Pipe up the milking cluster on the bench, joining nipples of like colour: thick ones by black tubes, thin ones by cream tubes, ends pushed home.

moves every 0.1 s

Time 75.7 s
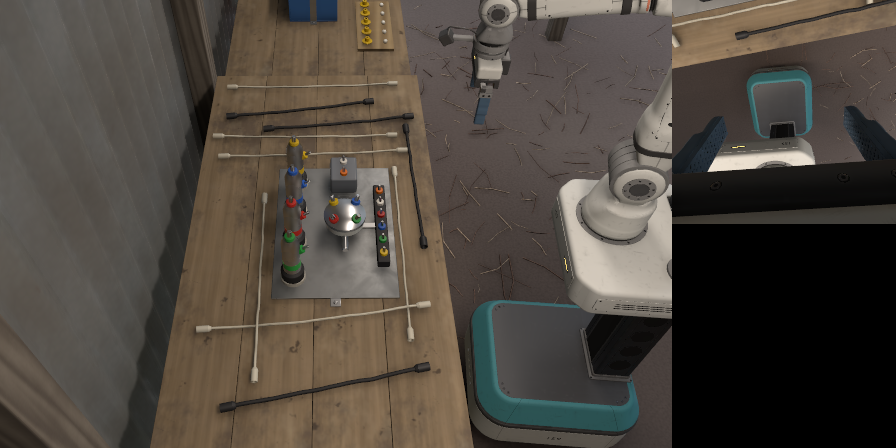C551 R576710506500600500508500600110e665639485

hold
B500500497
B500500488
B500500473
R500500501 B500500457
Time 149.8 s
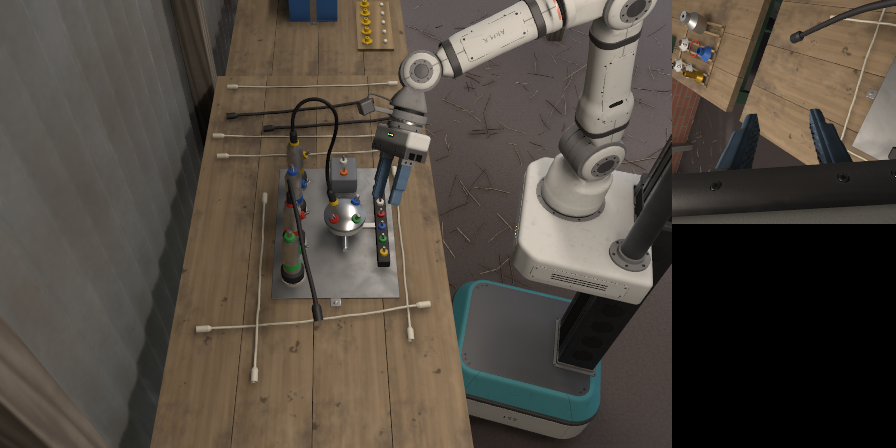C551 R524710434474573436456550575046e624642496

R513535480486513497500
R507535479486513497500
R499533478487513497500
R490530477487513497500
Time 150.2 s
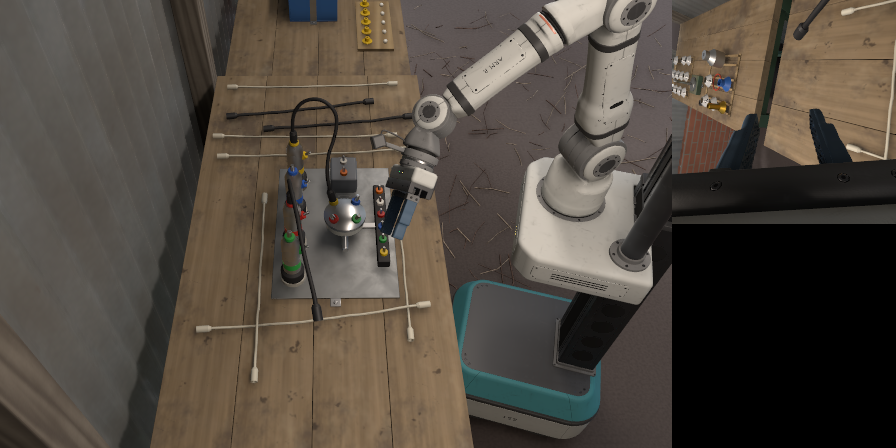C551 R525724425464560429473566570046e623642494

R482526476487513497500
R475524476487513498500
R467522476487513498500
R460521476487512498500
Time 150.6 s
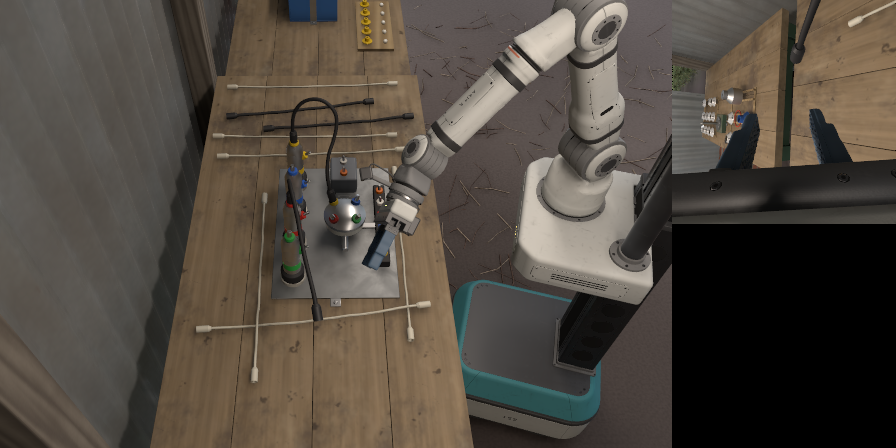C551 R516734416454550427486577562046e610647487

R456517479488511498500
R457513482490509498500
R467510484493506499500
R477510486496504500500
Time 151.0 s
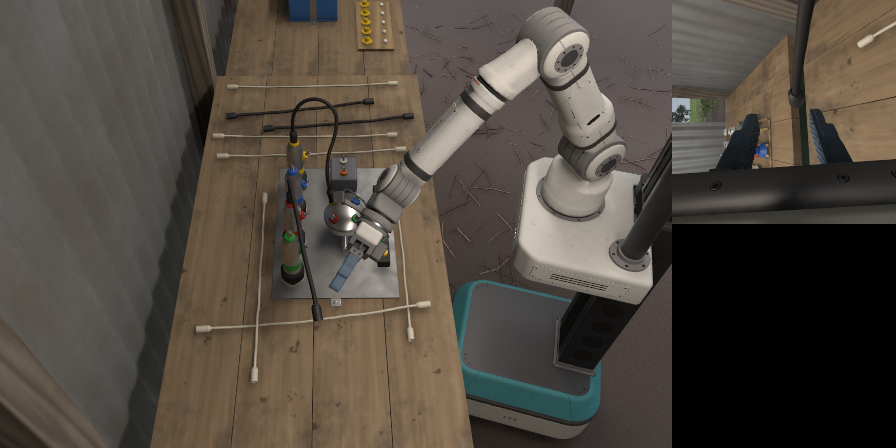C551 R498742407446542427497586551046e595656480

R488506492
hold
hold
R500499500
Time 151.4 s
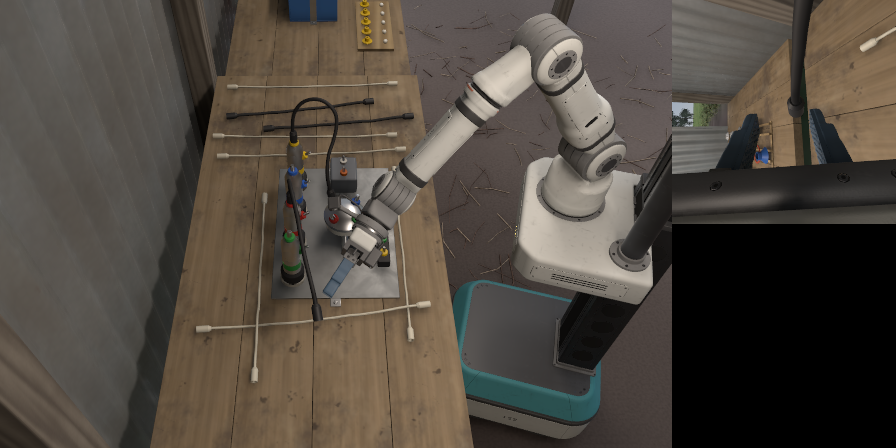C551 R497743406445541427497586551046e592658478

R498501498
R494506494501500500500
R489512489
R489513488501500500500
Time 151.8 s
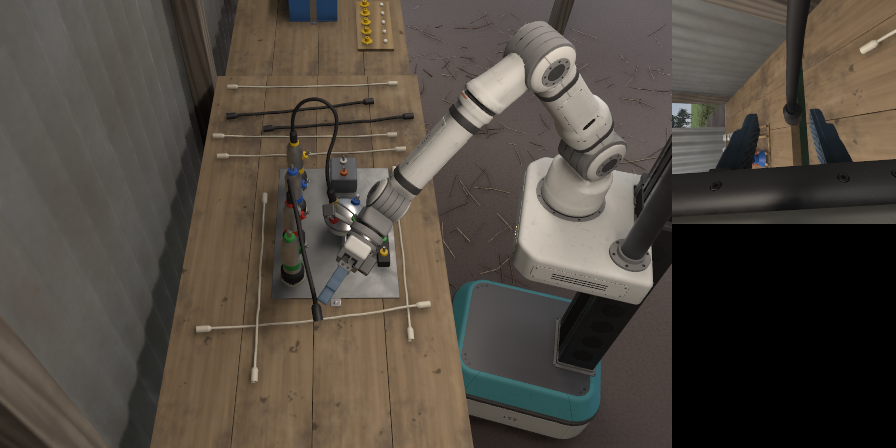C551 R493747403445542428497586552046e590660476

R492511490
R495509492
R495508493
R496506496
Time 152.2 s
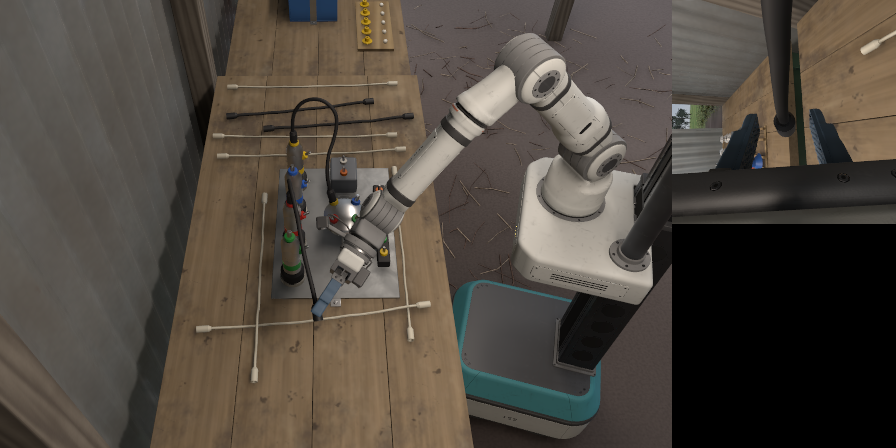C551 R491750400445542428497585552046e586664473

hold
hold
R501500500500500501460
R500500500500500500460
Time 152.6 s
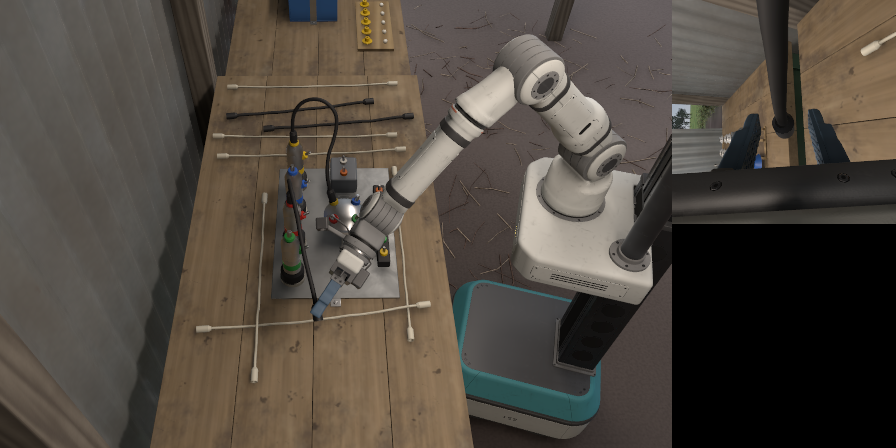C551 R491751400445542428497585552039e585665473

R500500500500500500460
R500499500500500500465
hold
hold
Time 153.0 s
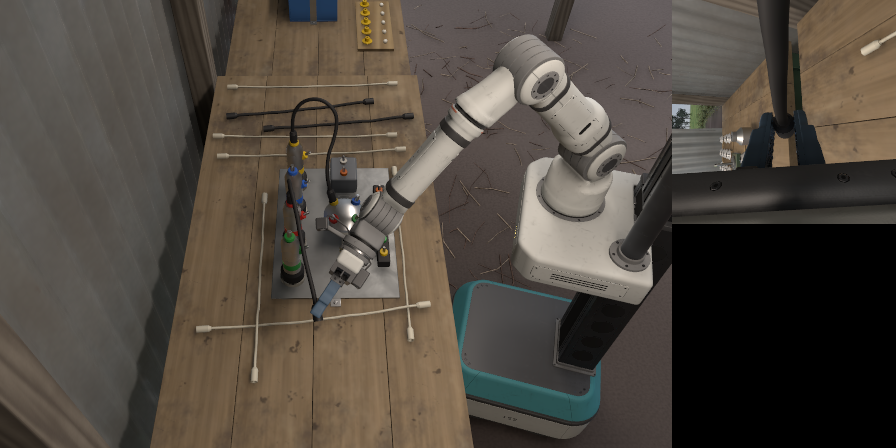C551 R491750400445542428497585552017e585665473

hold
hold
R505494508501499500500
R510488517503498501500
R514484528507496501500
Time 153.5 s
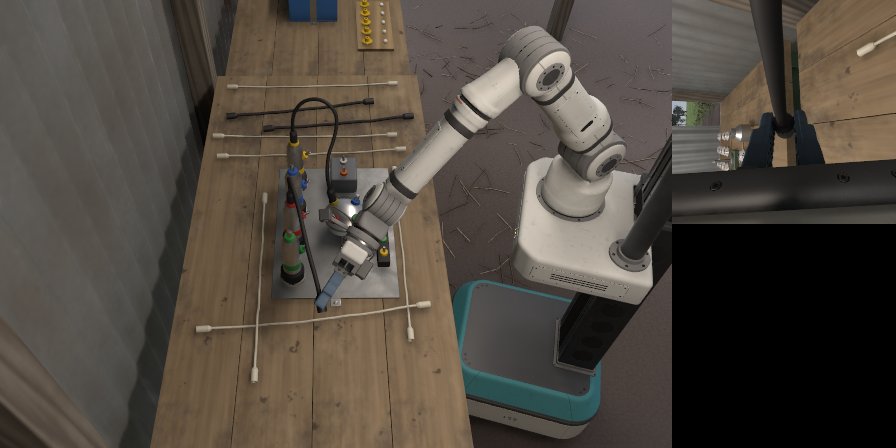C551 R493747404446543428495584554017e588662475

R517485536511493501500
R515488541514492502500
R511492542515491502500
R506498540515490502500
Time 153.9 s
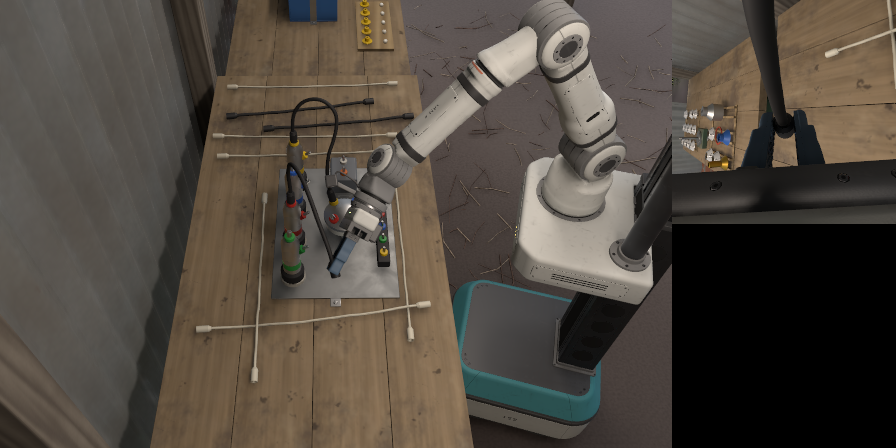C551 R499743421453556432485571569017e596654484

R501502539515490501500
R498505538516490502500
R496507537516490502500
R495509535516491502500
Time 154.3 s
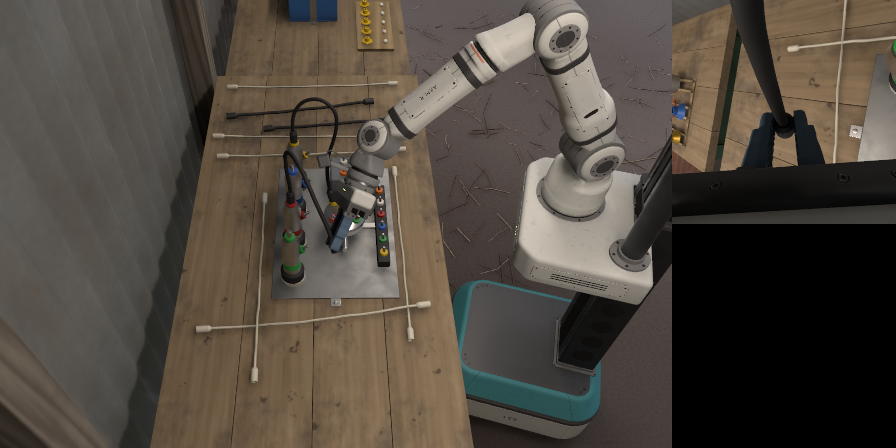C551 R498745437460569440472553580017e596653490

R494510534516491502500
R493511534515490502500
R493511534515490502500
R493513535516491502500
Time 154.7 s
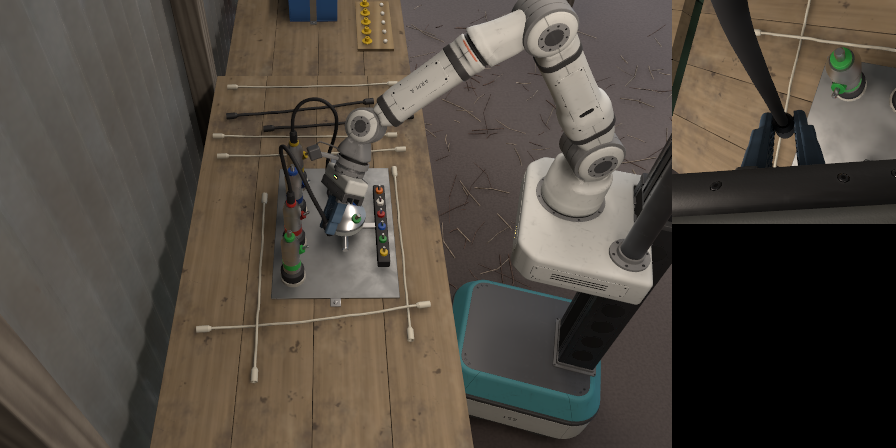C551 R495749452465580452459533585017e594654493

R494513535516491502500
R495515535515490502500
R495518537515490503500
R497523538515491503500
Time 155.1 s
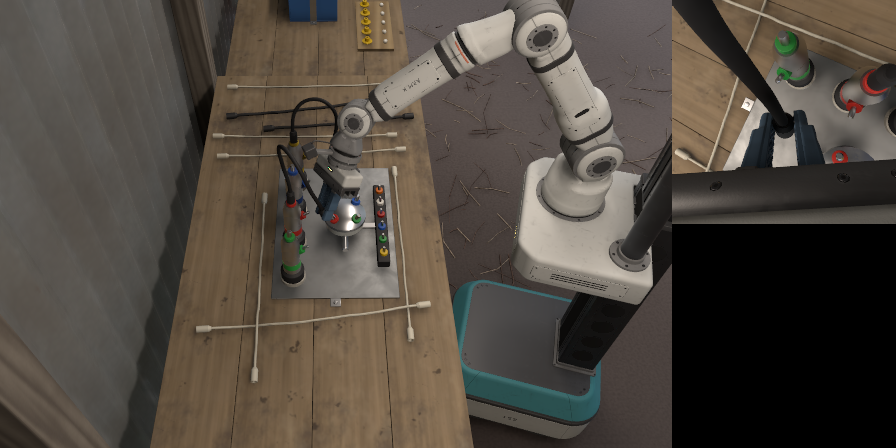C551 R492757467468588466446512583017e590656495

R501528537515491502500
R503530533513492502500
R505529528510494501500
R506526519506497501500
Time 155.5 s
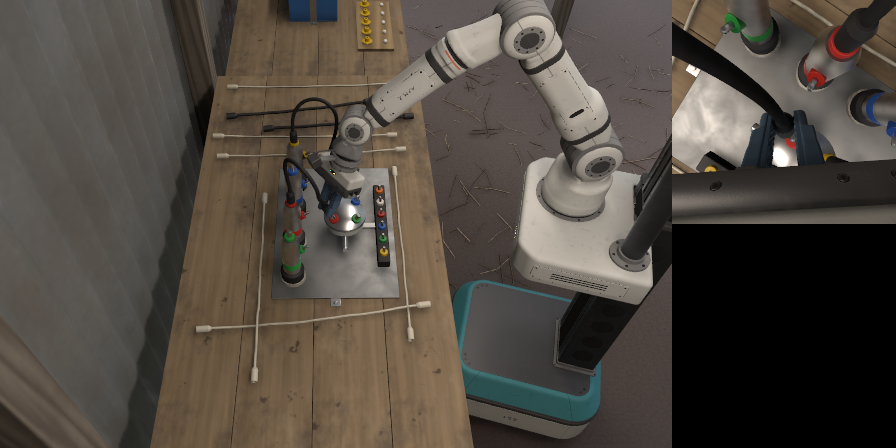C551 R494769480469592479437497578017e586658498

R505520511
R504512504
R502504501
hold
